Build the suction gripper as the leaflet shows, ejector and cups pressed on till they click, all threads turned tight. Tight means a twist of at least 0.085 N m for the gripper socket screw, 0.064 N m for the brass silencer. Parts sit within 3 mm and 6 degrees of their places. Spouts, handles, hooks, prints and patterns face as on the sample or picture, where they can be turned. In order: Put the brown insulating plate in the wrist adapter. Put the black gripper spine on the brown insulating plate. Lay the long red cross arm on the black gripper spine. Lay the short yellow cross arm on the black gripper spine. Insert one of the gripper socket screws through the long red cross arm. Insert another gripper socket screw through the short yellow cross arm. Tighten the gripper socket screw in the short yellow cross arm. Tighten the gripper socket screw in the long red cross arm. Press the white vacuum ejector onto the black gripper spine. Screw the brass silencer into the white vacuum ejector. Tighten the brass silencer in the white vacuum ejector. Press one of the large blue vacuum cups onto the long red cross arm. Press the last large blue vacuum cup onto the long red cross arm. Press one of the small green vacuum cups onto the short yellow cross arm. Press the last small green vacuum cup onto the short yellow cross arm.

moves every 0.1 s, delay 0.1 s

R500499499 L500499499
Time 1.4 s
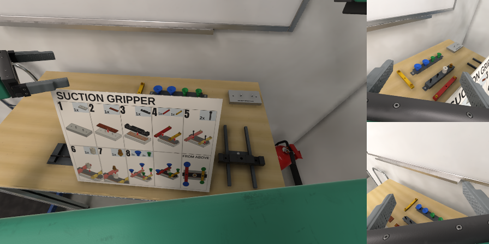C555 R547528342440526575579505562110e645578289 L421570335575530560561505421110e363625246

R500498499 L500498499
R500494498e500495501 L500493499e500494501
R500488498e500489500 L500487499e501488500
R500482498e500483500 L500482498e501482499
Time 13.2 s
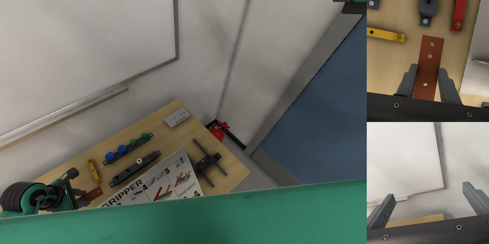C555 R547528342440527575579505562110e645578289 L407670282516598512561500421035e388636186

L516474541496500506500e447495576
L519476540496500505500e454491581
L522478540496500504500e467490583
L525480540496500504500e480490582
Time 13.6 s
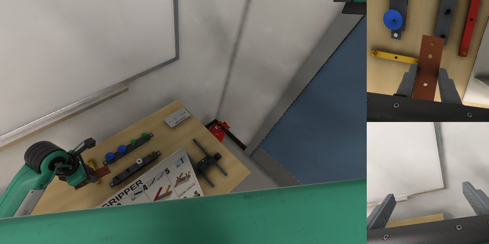C555 R547528342440527575579505562110e646578289 L415660300507600506562501421035e369633219

L528482540497500503500e491490580
L530484540497500503500e498488576
L532486540e504486572
L533487539499500501500e508484567
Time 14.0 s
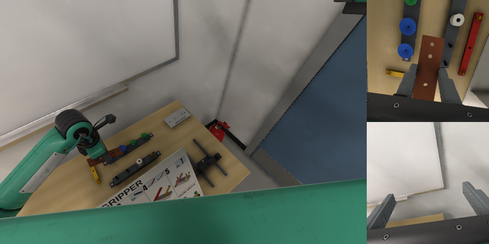C555 R547528342440527575579505562110e645578289 L426653318502600502562500421035e367628251

L535489539e511482563
L536490539e513478560
L537492538501499499500e515476555
L538495537501499498500e517474551
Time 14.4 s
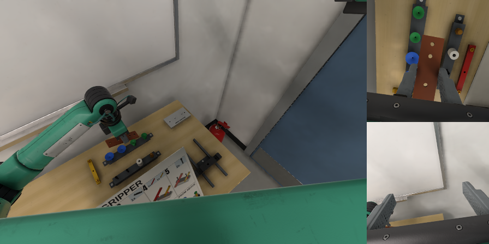C555 R547528342440527575579505562110e645578289 L441649334501600501562501422035e372619276

L540498537502499497500e522480544
L540500537503500496500e529493536
L541503537504500495500
L541507536504500495500
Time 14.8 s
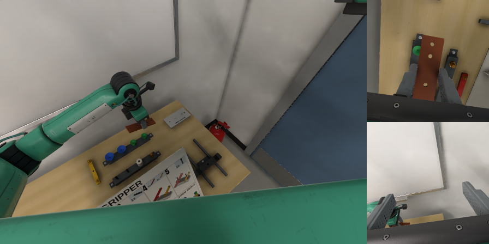C556 R547528341440527575579505562110e645578289 L458650351505600504563500422035e383614293

L541511536505500494500
L540515535505500494500
L538520534506500493500
L536524533506500493500
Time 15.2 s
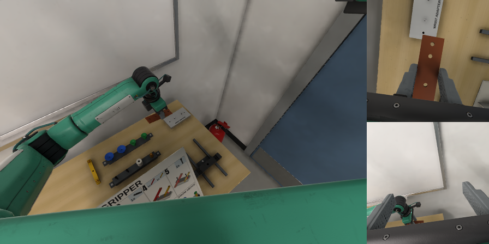C556 R547528341440527575579505562110e645578288 L475656366512599510563500423035e398616301

L533529532506500492500
L529533531507500492500
L523535528507500492500
L518534523506500492500
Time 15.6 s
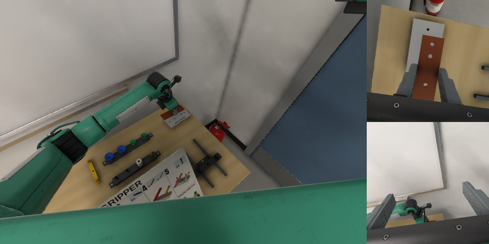C556 R547528341440527575579505562110e645578288 L487669380522596518564500423035e410620303

L511527516505500494500
L506518509504500496500
L502508503
hold
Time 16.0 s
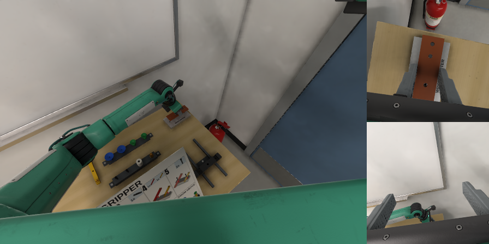C556 R547528341439527575579505562110e645578288 L490678385527593523563500423035e414622302

hold
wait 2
L502500500
L505500502
L507500503500501500500
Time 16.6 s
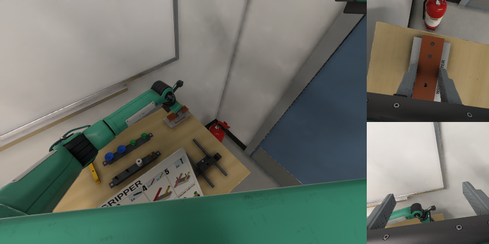C556 R547528341439527575579505562110e645578289 L491678385528593523564500423035e415622302

L507500503
hold
hold
hold
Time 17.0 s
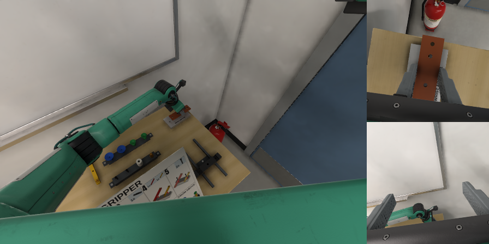C556 R547528341439527575579505562110e645578288 L493679387528593522563500422035e417622303

hold
hold
L497499497
L495498495
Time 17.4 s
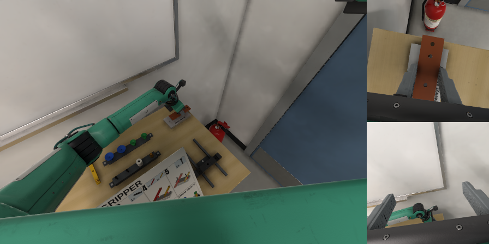C556 R547528341439527575579505562110e645578289 L493679386528593523563500422035e417622303

L493499494
L493499494
hold
hold
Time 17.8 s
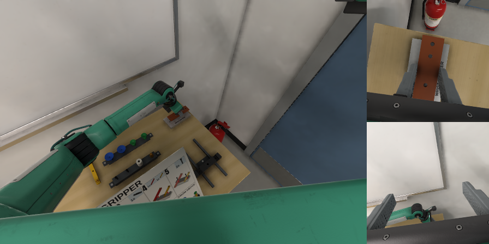C556 R547528341439527575579505562110e645578289 L491679385528593523563500422035e414622302

hold
L502499501
L504498503
L505498504
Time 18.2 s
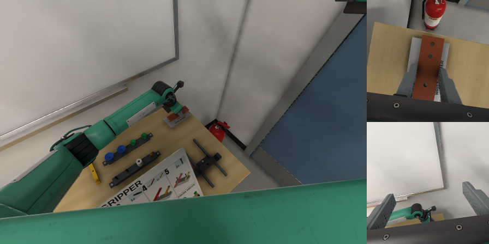C556 R547528341439527575579505562110e645578289 L492679385528593522563500422035e416622302

L505499503
hold
L500499500
hold
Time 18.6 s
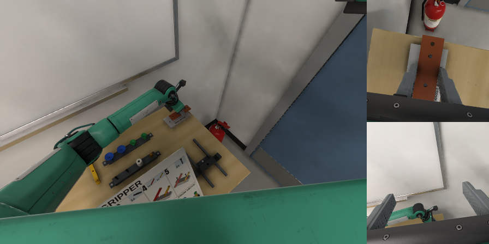C556 R547528341439526575579505562110e645578288 L493679387528593522563500422035e417622303

hold
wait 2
L497500497
L494501495e498504495
L491501492
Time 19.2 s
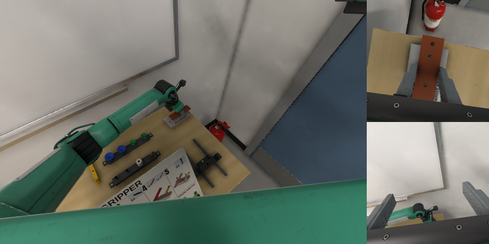C556 R547528341439527575579505562110e645578288 L493679386528593523563500422035e417622302

L490501491
L492501494
L496500496
L498500498
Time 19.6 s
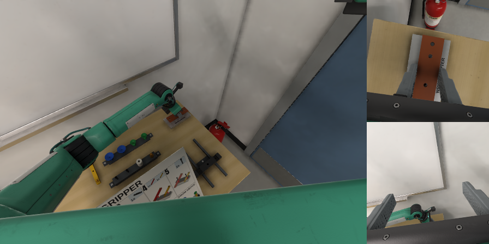C556 R547528341439527575579505562110e645578288 L490680384528593523563500422035e414624300

hold
hold
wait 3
L498498499
hold
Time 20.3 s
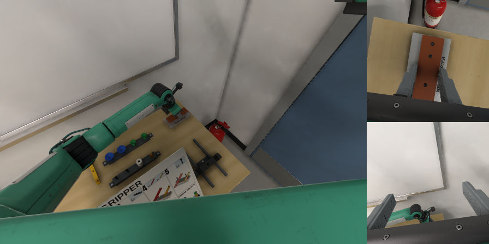C556 R547528341439527575579505562110e645578288 L489680384528593523563500422035e413624300

hold
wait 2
L500499499500499499500
L500501499
L499503498
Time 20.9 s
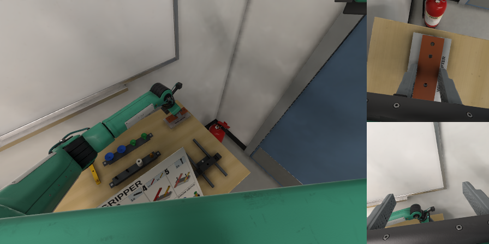C556 R547528341439527575579505562110e645578288 L489680384528593523564499423035e413624300

L499504498
L499505499
L500505499
L499505499
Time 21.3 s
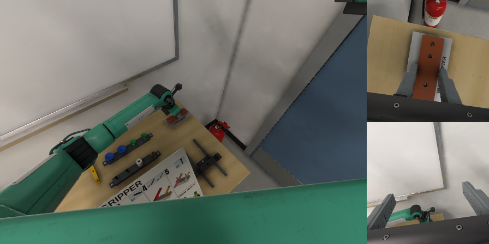C556 R547528341439527575579505562110e645578288 L489682384528593523564499423035e414625300

L499504499
L499504499
L499503499
hold
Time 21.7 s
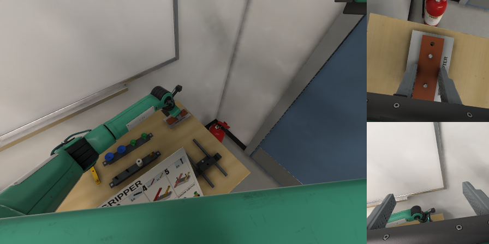C555 R547528341439526575579505562110e645578288 L489685384528593523563500423035e414625299

hold
hold
L499499499500500500513
L499498498
hold
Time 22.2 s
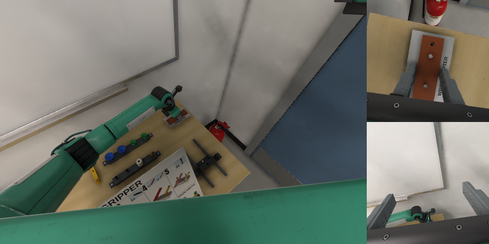C556 R547528341439527575579505562110e645578288 L489684383528593523563500423048e414625299

L499498499
hold
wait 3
R497494500500500500460 L499493499
R495491501500501500460 L499485498
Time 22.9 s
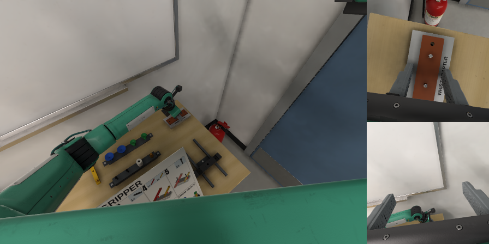C556 R547527342439526575579505562095e644577289 L489683384528593523563500423048e414625300

R488497506499502499460 L498473498
R482509511497503498474 L496463497
R477525514495507496500 L491455494
R477538514492512494500 L486453491
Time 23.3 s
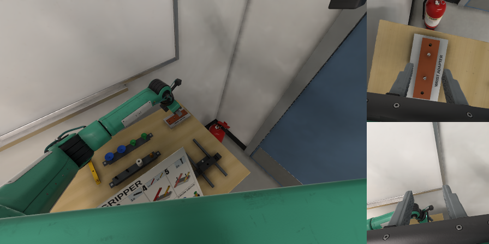C556 R540532346445532577582505557048e638576299 L487669382528593523564500423048e409621301

R478546511489515493500 L481453488e479490500
R481549509488517494500 L478455486
R484551506488517494500 L476457484
R485552503487516495500 L474458484
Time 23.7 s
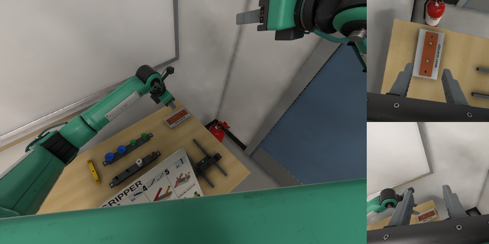C556 R533553351467549581593505535048e626578312 L479650377528593523564500423048e398617300

R487553500486516496500e476500520 L473459483
R488553499486517496500e486485516 L472461482
R490553496486517497500e488481514 L472465482
R491553493486516498500e486485513 L474471483
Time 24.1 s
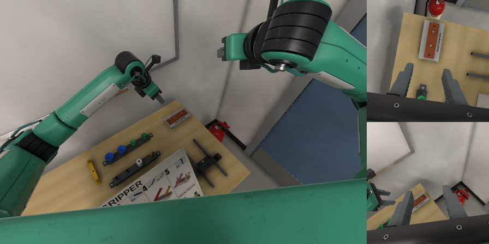C556 R528576351489566575599504511048e618574320 L468634370528593524564500423048e387611297

R492554492485516499500e487488512 L480483487
R493555491485516500500e486488511 L487492492
R495555489485516501500e486488510 L494498496499500500500
R496554487486516502500e487489509 L499499498
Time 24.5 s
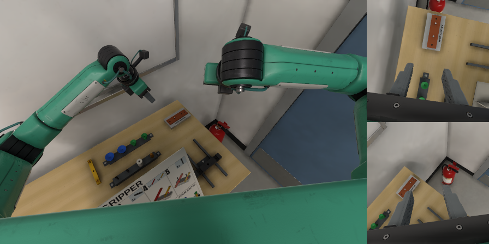C556 R525599348506580560599503486048e613569325 L462629367528593523564500423048e382610295

R497553485486517503500e487493508
R497552483486517503500e491511505
R498552481486516504500e494528500
R499552479486516506500e497534495
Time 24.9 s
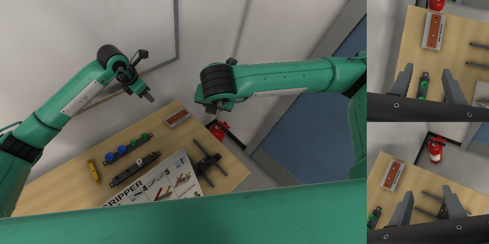C556 R524623341515591540592502462048e608573327 L462629367528593523564499423048e382610295

R500552478487516506500e500533493
R500551478488516507500
R500550477488516508500
R501549475488516508500
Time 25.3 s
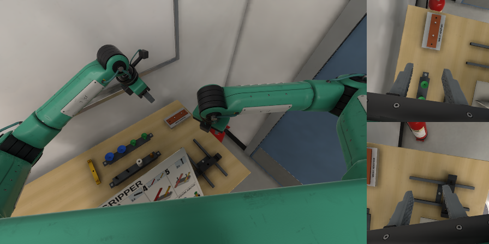C556 R524645332512598518580501440048e610587322 L462629367528593523564499423048e382609295

R503548474489516509500
R504547474490515509500
R505544475493512507500
R505538478495509505500
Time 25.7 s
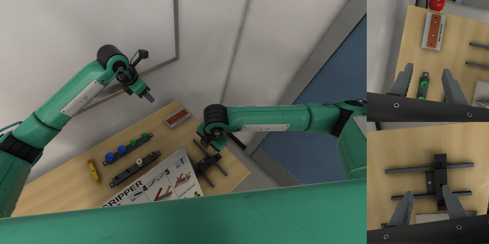C556 R525665322503600503565500424048e615600312 L462629367528593523564499423048e382609295

R504528484497505503500
R502517490
R501507495
R500502497
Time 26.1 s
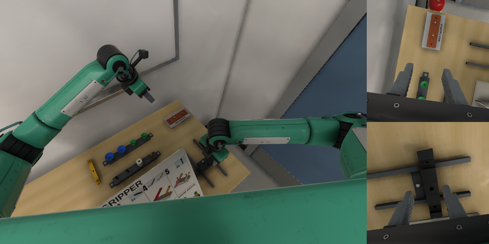C556 R526674317500600500562499421048e618604308 L462629367528593523564499423048e382609295

hold
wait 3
R500498499
hold
L501499499
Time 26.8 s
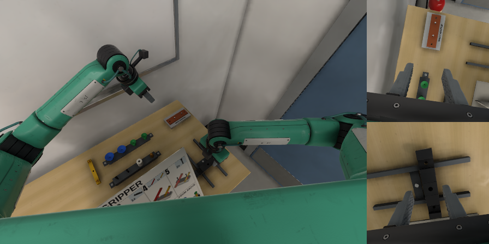C556 R526674317500600500562500422048e618604308 L462629367528593523564499423048e382609295

R499499498
hold
R500499499
R500501498
R498505497
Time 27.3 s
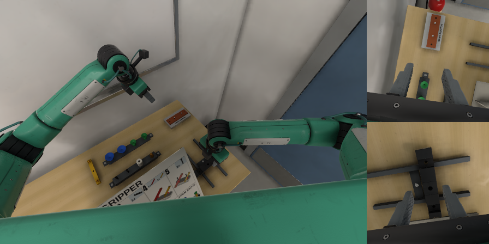C556 R526674317500600500562500422048e618604308 L462629367528593523564499423048e382609295

R497512495
R497519494501501501500
R497521494
R499518497 L500499498
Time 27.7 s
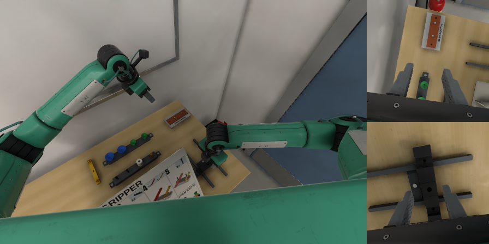C556 R525680315500600500561500421048e616608306 L462629367528593523564499423048e382609295

R500514499
R500510499
R499505499
R500502499
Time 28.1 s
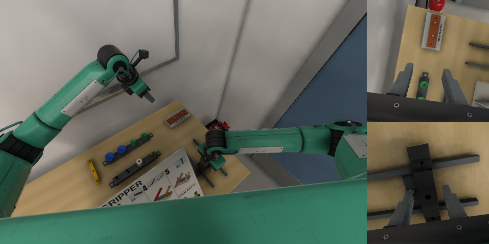C556 R525686315500600500561501421048e615610306 L462629367528593523564499423048e382610295

R500500499
hold
R500499499500500500468
hold
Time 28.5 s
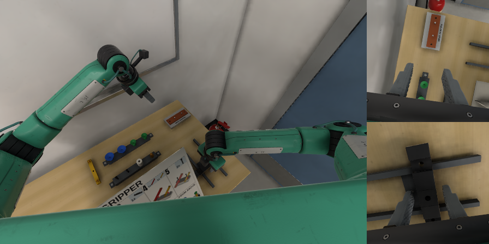C556 R525686315500600500561501421048e616610305 L462629367528593523564499423048e382610295

hold
hold
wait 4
R500493500
R498486503
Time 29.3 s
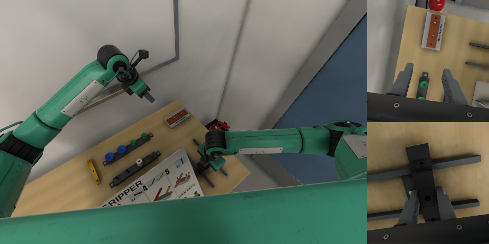C556 R525686314500600500561500421028e616610306 L462629367528593523564499423048e382610295

R493479514
R487476527
R482479539e481489522
R480485545e476490524
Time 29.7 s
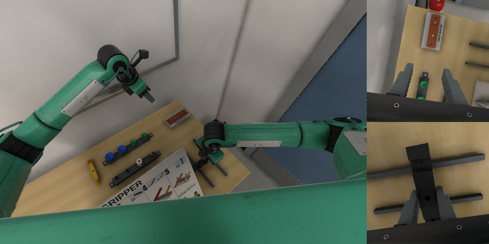C555 R521678323499600500561500421028e611607312 L462629367528593523564499423048e382609295

R479489547500499500500
R478492548
R478494548
R478495548
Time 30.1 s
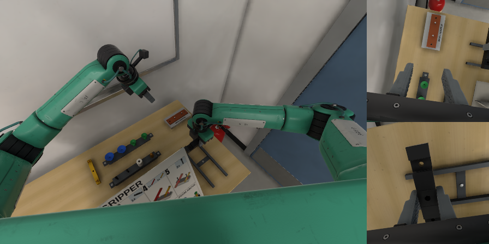C556 R512674343500600499562500422028e600604320 L462629366528593523564499423048e382609295

R478497549
R478498549501499500500
R479500548
R479501549
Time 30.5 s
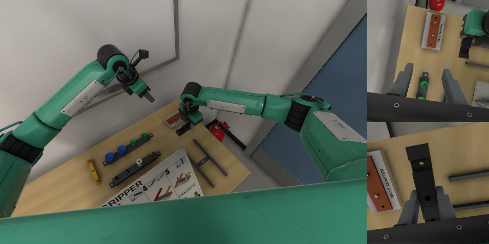C556 R502673367500600499563500422028e585603326 L462629366528593523564499423048e382609295

R480504545
R482506540
R488508527
R494508515
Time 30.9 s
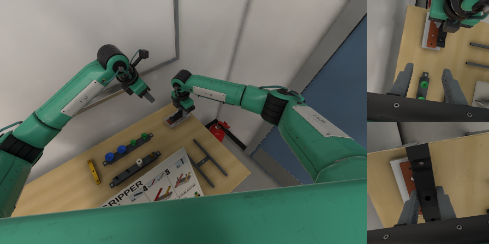C556 R494676383500600499563499422028e569602330 L462629366528593523564499423048e382609295

R499504505
hold
R501499499
hold
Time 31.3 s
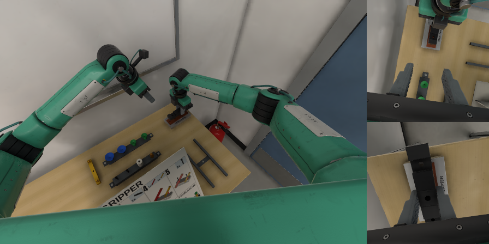C556 R493678385500600500563500422028e567602330 L462629366528593523564499423048e382609295

hold
R498500496
R495502494
R492504492
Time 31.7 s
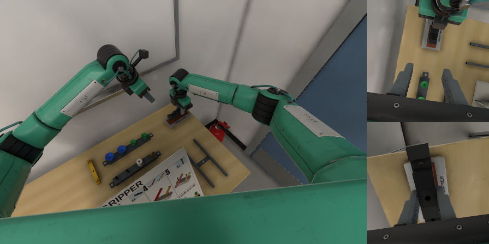C556 R493678385500600500563500422028e566603330 L462629366528593523564499423048e382609295

R492504491
R494503493
R496501496
hold
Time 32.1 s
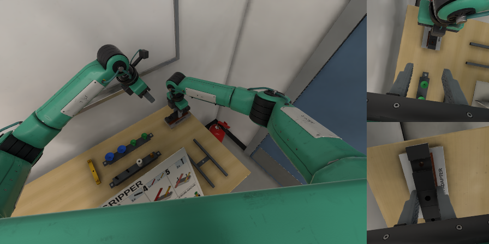C556 R489681382500600500563500422028e564604329 L462629366528593523564499423048e382609295

hold
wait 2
R501498498
hold
hold
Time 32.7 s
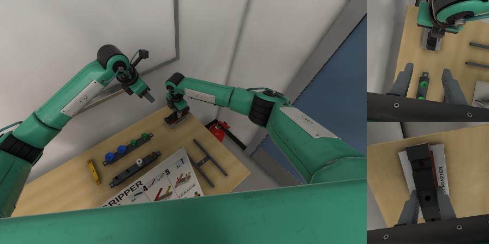C556 R489681382500600500563500422028e564604329 L462629366528593523564499423048e382609295

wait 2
R501499499500500499500
R501500499
R501502499
R501503499
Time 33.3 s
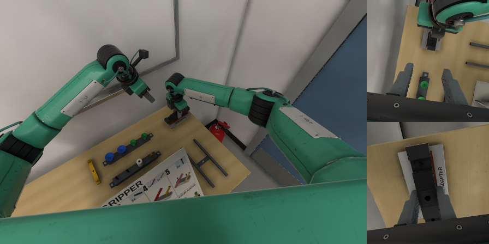C556 R489681382501600500563500422028e564604329 L462629366528593523564499423048e382609295

R501504499
R501504499
R501505499
R501504499
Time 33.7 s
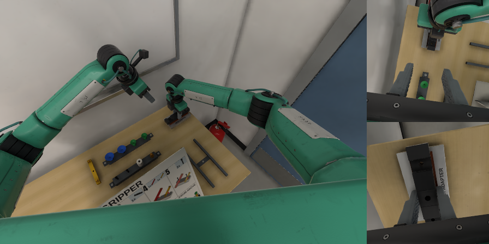C556 R489683382501600500563500422028e563605329 L462629366528593523564499423048e382609295

hold
hold
R501500499500500500512
R501498499
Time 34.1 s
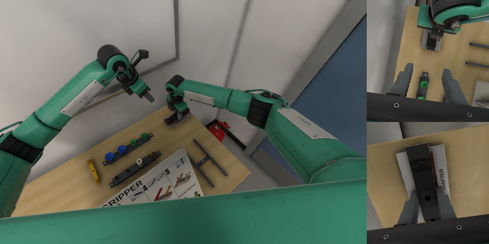C556 R489684382500600500563500422032e563605329 L462629366528593523564499423048e382609295

hold
hold
hold
hold
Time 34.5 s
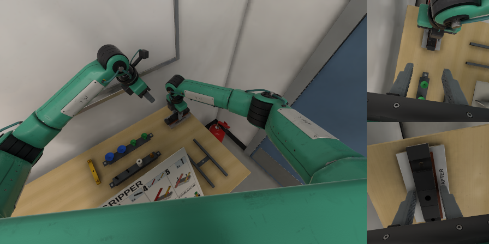C556 R490683382500600500563500422040e563605329 L462629366528593523564499423048e382609295

hold
R501499499
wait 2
R501493498 L499502494500500500492
R501485498 L497506486
R501472499 L493513475
R502461500 L491518464
